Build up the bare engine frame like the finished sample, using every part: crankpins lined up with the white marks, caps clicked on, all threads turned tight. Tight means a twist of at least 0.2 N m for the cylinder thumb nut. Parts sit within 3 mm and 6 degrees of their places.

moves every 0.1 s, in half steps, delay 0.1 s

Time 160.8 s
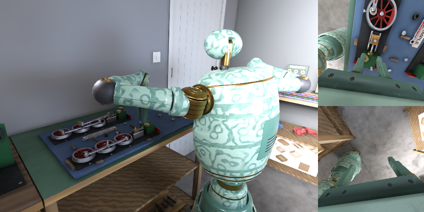C520 R656599571500600502588499548098e696562512 L482604486498600500428499570032e453547420

L593500605
L593500605502498500500
L593500605
L593500605502498500500
L593502605
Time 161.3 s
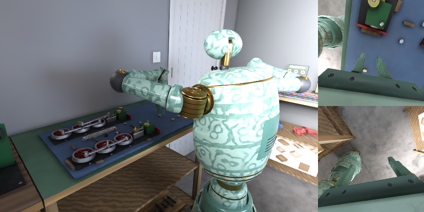C520 R656599571501600502588499548098e696562512 L506604514499600500427499569032e461547457

L591506605502498500500
L583516595
L569530580
L550544560
L533550541
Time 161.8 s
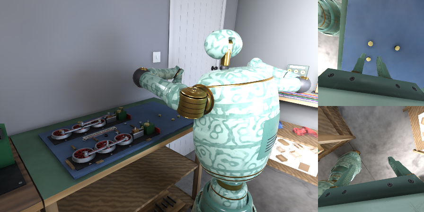C520 R656599571500600502588499548098e696562512 L528608539499600499426500568032e482549484

L517540521
L506526509
L500512502
L498504500502498500500
hold
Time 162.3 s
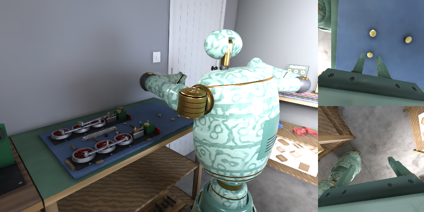C520 R656599571500600502588499548098e696562512 L533616544499600500427500568032e488554488

hold
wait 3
L504504499
L506512499
L506524499502502500500
L506530499
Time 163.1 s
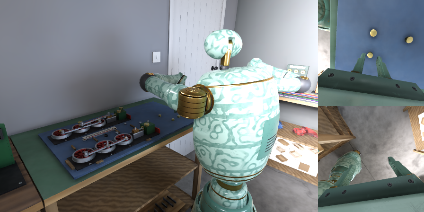C520 R656599571500600502588499548098e696562512 L534618544500600500426499567032e488555488

L504526499
L504518499
hold
hold
hold
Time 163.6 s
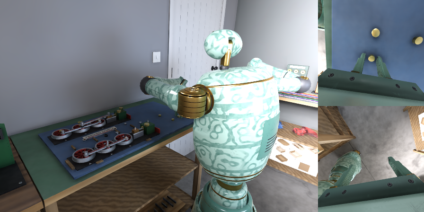C520 R656599571500600502588499548098e696562512 L535624544500600501426499568032e488559489

L498500500500500498467
hold
L498498500500500500500
hold
hold
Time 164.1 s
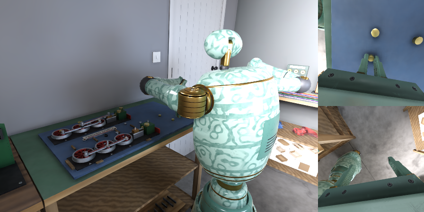C520 R656599571500600502588499548098e696562512 L534623545500600501426500568017e488559489

hold
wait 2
L500486498
L499468496
L488442486500496500500
L475424473500490500500
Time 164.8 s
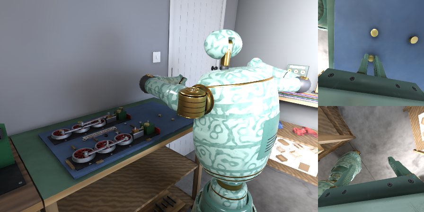C520 R656599571500600502588499548098e696562512 L534619544500600501426499568017e487557488

L455424451500484500500
L436436433498478500500
L420462415498472499500e421486420
L411486404498470499500
L405498397498468499500
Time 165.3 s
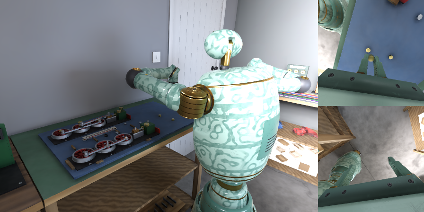C520 R656599571500600502588499548098e696562512 L518604528500600502415499553017e473547475

L405500397498468500500
L406502399496466501500
L406502399496466501500
L403502398498466499500
L405502397498468500500
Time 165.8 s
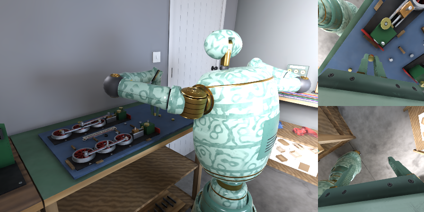C520 R656599571500600502588499548098e696562512 L493604502500600501403500525017e455549443

L405502397498468500500
L403502398498466500500
L403502398498466500500
L406502399498468500500
L404502400498466500500
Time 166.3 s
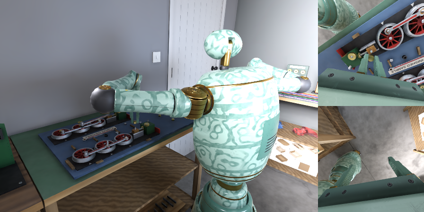C520 R656599571500600502588499548098e696562512 L468604475501600502400501495017e454552406

L403502398498466500500
L403504398498468500500
L403504398498468500500
L401502398498466500500
L404502400498466500500
